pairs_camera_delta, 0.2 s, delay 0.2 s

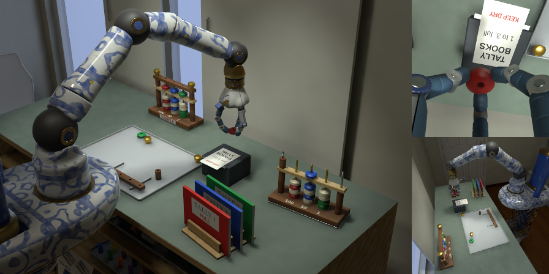R 88 -25 1796, 1 87 49, -48 -43 77, 27, tips 0 -22 146, 19 11 146, -18 11 146. Base. Camera 1029, -1 -87 -49

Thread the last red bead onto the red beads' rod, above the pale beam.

position x=+93 y=+18 z=-77 rotation rx=+0.2 ry=+3.6 rz=+1.5 grip=-15 thumb thumb_x=+0 thumb_y=+9 thumb_z=-4 index index_x=-13 index_y=-7 index_z=-6 middle middle_x=+12 middle_y=-7 middle_z=-6 | base forward=+0 left=+0 turn_left=+0.0
